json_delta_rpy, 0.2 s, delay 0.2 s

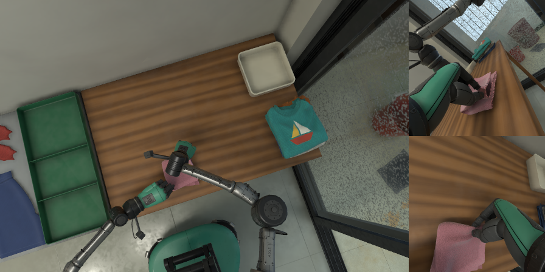R 588 -134 53, -27 16 -95, 79 -52 -31, 0, tips 9 35 125, 17 50 125, 7 45 63, -10 43 56, -22 42 51. L 488 -60 51, 26 -52 -81, -4 83 -55, 0, tips 16 -36 125, 16 -53 126, 7 -45 63, -10 -43 56, -22 -42 51. Base. Camera 465 -191 1164, 16 -5 -99, -32 -95 0

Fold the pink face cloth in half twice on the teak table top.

{"left": {"position": {"x": 0.6, "y": 2.1, "z": -1.9}, "rotation": {"roll": 1.1, "pitch": -1.0, "yaw": 0.5}}}
